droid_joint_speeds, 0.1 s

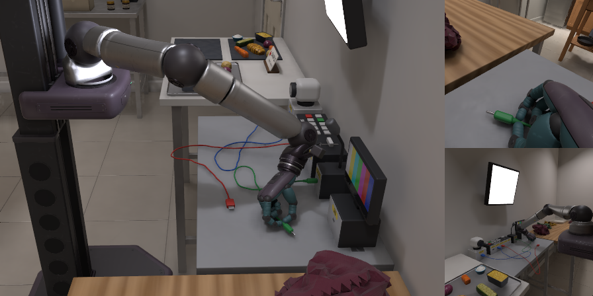R joints 39 88 44 52 89 -89 0, 565 -362 803, 18 -45 -88, -93 -38 0, 0, tips 18 36 106, 20 53 108, 7 44 64, -10 41 57, -22 41 52. Torso joints 743. Base. Camera 371 -1280 1518, 4 88 -47, 100 -4 1

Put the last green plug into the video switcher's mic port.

[0.06, -0.44, 0.03, 0.94, -0.19, 0.16, 0.08, 1.00, -0.002, -0.002, 0.010, -0.001, 0.014, 0.014, 0.000, -0.004, 0.014, 0.002, 0.001, 0.012, -0.004, 0.005, 0.013, 0.000, 0.000, 0.000, 0.00]
